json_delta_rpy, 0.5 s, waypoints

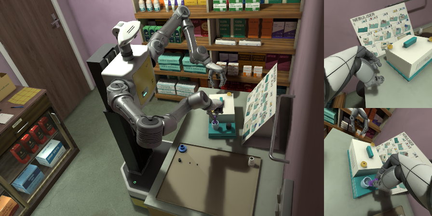R 532 -42 153, 2 3 -100, 48 88 3, 1, tips 16 38 134, 17 61 135, 7 48 68, -11 46 60. L 462 289 109, 9 -36 -93, -99 3 -11, 31, tips 15 -27 134, 26 -74 135, 7 -74 135, -11 -44 71. Base. Camera 832 -1060 1168, -39 65 -65, 91 37 -18

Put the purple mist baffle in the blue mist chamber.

{"right": {"position": {"x": -4.1, "y": 15.6, "z": -21.6}, "rotation": {"roll": 0.6, "pitch": 0.1, "yaw": 1.4}, "grip": 0.00, "thumb": {"thumb_x": 0.9, "thumb_y": 13.5, "thumb_z": -4.7}, "index": {"index_x": 2.0, "index_y": -13.8, "index_z": -4.9}, "middle": {"middle_x": 0.0, "middle_y": -0.1, "middle_z": -0.2}, "ring": {"ring_x": 0.0, "ring_y": -0.8, "ring_z": 0.7}}, "left": {"position": {"x": 0.0, "y": -0.5, "z": 0.2}, "thumb": {"thumb_x": -0.2, "thumb_y": 0.1, "thumb_z": 0.0}, "index": {"index_x": -0.1, "index_y": 0.2, "index_z": 0.1}, "ring": {"ring_x": 0.0, "ring_y": 0.0, "ring_z": 0.1}}}
